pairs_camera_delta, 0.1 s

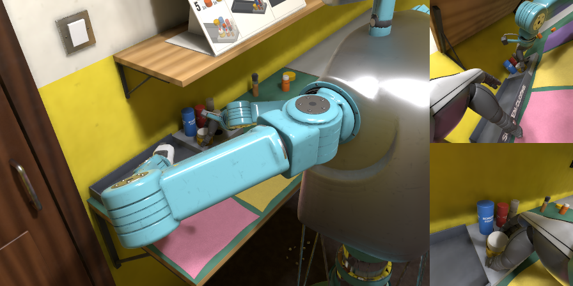R -31 -24 1311, -49 65 58, 11 -62 78, 64, tips 15 7 124, 21 86 125, 4 86 125. L -118 79 1079, 5 52 85, 12 84 -52, 96, tips 15 12 123, 21 -106 124, 4 -106 125. Base. Camera 813, -9 -80 -60

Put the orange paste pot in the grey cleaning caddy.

R: position x=+2 y=-2 z=-2 thumb thumb_x=+0 thumb_y=+0 thumb_z=+0 index index_x=+0 index_y=+0 index_z=+0 middle middle_x=+0 middle_y=+0 middle_z=+0 | base forward=+0 left=+0 turn_left=+0.0
